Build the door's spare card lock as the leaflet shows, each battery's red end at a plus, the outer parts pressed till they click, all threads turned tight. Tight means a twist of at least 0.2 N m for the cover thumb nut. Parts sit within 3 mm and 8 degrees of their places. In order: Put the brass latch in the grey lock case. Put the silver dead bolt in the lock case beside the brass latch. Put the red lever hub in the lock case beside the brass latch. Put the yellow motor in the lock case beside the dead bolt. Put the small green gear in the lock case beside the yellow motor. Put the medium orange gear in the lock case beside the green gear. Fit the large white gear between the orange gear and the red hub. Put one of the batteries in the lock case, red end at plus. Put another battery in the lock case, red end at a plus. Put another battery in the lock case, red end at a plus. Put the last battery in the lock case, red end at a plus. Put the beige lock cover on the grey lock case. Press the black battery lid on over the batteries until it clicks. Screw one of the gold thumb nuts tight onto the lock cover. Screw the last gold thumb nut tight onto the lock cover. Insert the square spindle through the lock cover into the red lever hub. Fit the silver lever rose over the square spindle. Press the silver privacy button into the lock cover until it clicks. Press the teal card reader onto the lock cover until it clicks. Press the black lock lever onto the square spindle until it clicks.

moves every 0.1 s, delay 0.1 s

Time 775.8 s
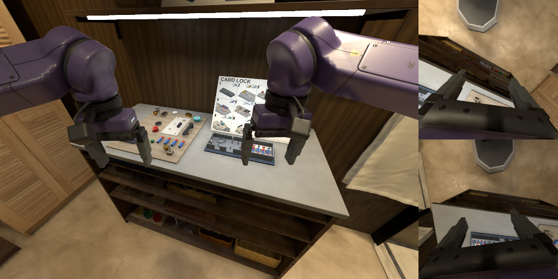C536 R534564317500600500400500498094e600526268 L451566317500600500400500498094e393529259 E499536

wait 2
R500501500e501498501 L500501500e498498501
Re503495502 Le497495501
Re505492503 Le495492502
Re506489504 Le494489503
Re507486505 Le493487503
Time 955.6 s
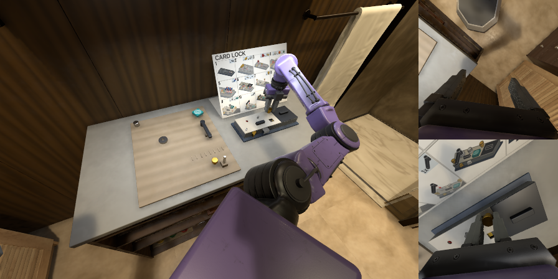C550 R576624404500600500600500502023e592587324 L400583248500600500440500420094e404532164 E447549

R500499500500543500500
R500499500500560500500
R500499500500568500500
R501499500500571500500e503489498
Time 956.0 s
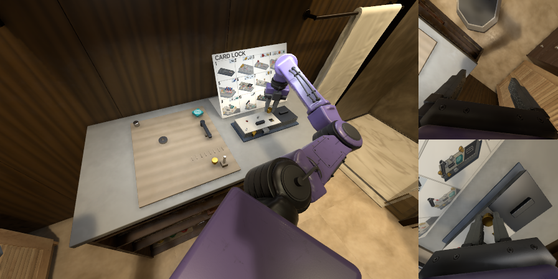C549 R576624404500600500595500469023e593585324 L400583248500600500440500420094e404532164 E447549

R501499500500572500500
R501499500500572500500
R501499500500572499500
R501499500500572499500
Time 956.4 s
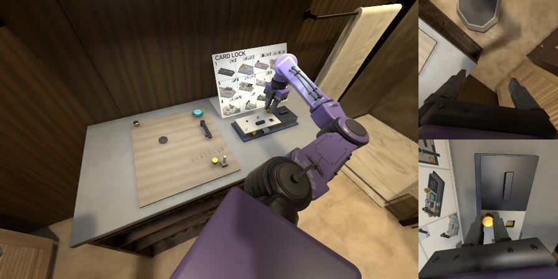C550 R576624404500600500547500412023e594582323 L400583248500600500440500420094e404532164 E447549

R501499499500572500500
R501499499500572500500e501491500
R501499499500572500500
R501499499500572500500
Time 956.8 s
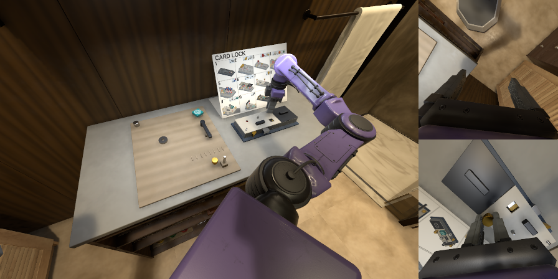C550 R575624404500600500473500404023e595578322 L400583248500600500440500420094e404532164 E447549

R501499499500572500500
R501499499500572500500
R501499499500572500500
R501499499500572500500
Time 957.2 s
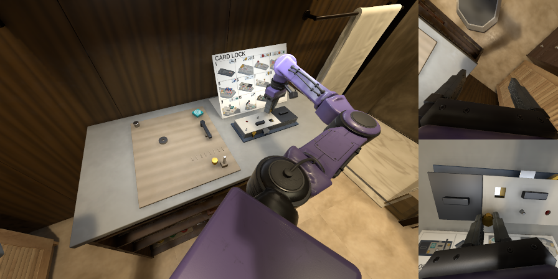C550 R576624404500600500409500458023e595574322 L400583248500600500440500420094e403532164 E447549

R501499498500573500500
R501499498500573500500
R501499498500572500500
R500499498500572500500e499488500
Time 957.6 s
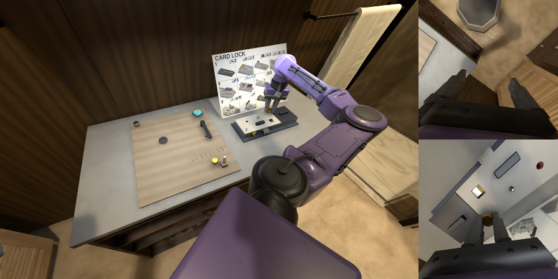C550 R576624404500600500406500534023e595569322 L400583248500600500440500420094e403532163 E447549

R500499498500572500500
R500499499500572500500
R500499499500569500500
R501499499500551500500
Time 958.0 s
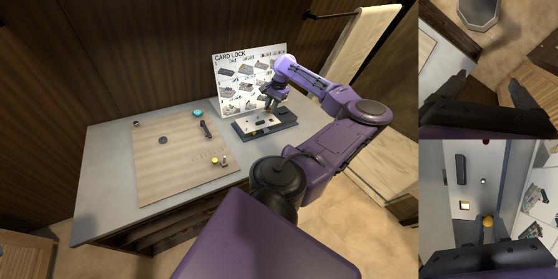C550 R575624404500600500447500585023e594566322 L400583248500600500440500420094e403532164 E447549

R501499499500531500500
hold
hold
hold
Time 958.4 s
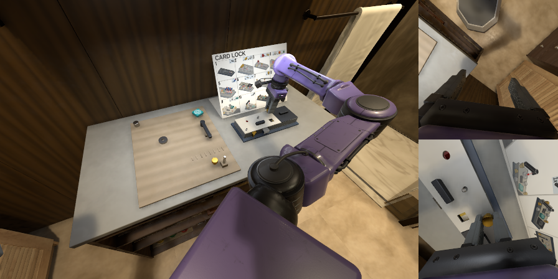C550 R576624404500600500487500599024e594563322 L400583248500600500440500420094e404532164 E447549

hold
R500499499500516500500
R500499499500530500500
R500499499500543500500
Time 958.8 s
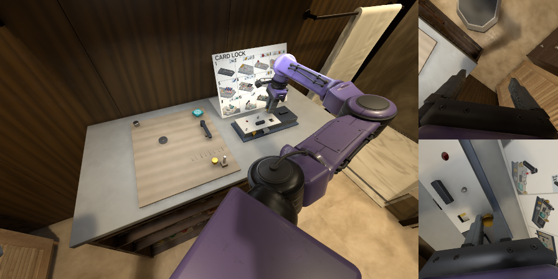C550 R576624404500600500494500600024e594562322 L400583248500600500440500420094e404532164 E447549

R501499499500546500500e498492501
R500499499500535500500
hold
R500500499500510500500
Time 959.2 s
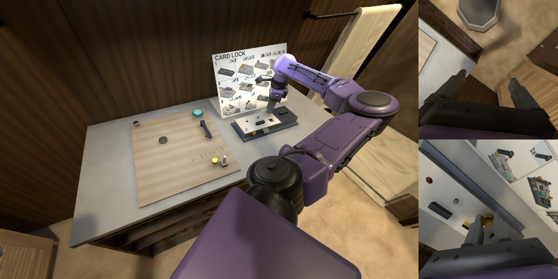C550 R576624404500600500536500593024e593560322 L400583248500600500440500420094e404532164 E447549

hold
hold
hold
R500500499500501500510
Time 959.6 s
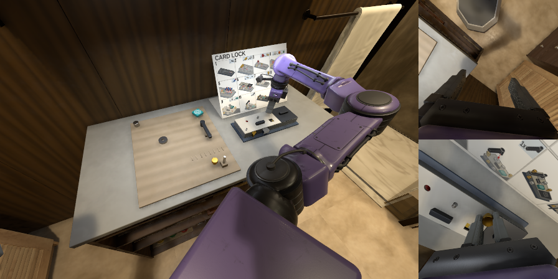C550 R576624404500600500540500592024e593560322 L400583248500600500440500420094e404532164 E447549

R500500499500501500505
hold
hold
R500495500
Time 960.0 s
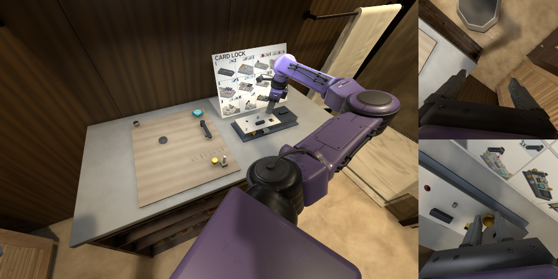C549 R576624404500600500541500591029e593560322 L400583248500600500440500420094e403532164 E447549

R500488500
R500480500
R500476500
R500478500
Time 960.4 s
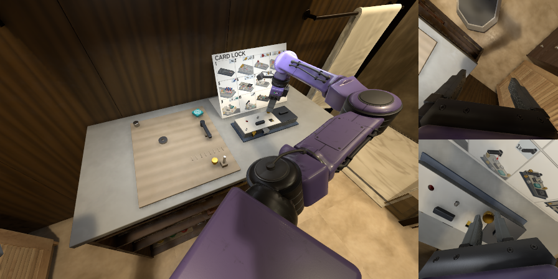C549 R576619404500600500541500591029e593559322 L400583248500600500440500420094e403532164 E447549

hold
R500493500
hold
hold
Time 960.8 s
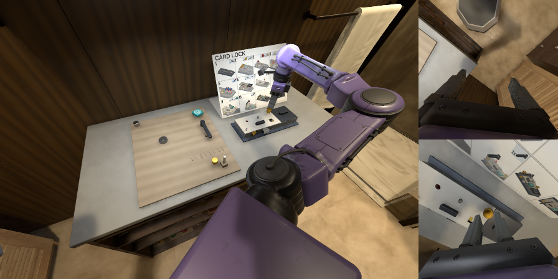C549 R576616404500600500541500591029e593559322 L400583248500600500440500420094e403532164 E447549

hold
R499500500
R497500502 B498500500
R495500503 B495500500
R493500505 B492500500
R492499506 B490500500
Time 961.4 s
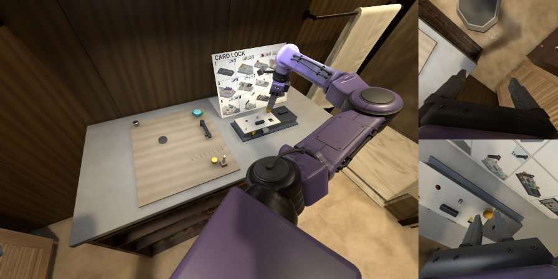C550 R575616404500600500541500591029e593559322 L400583248500600500440500420094e404532164 E447549

R490499508 B488500500
R487500510 B486500500
R484500512 B484500500
R483500513 B483500500
